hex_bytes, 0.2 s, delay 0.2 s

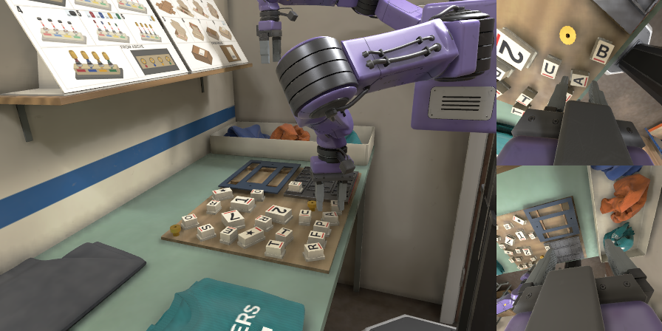R 78 53 1258, 0 100 0, 44 0 90, 94. L 184 389 782, 0 100 1, 100 0 -3, 42. Base. Camera 452, -2 33 94, 100 5 0

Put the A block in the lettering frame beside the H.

8008008008008008000008018018A88008008008E1800800800
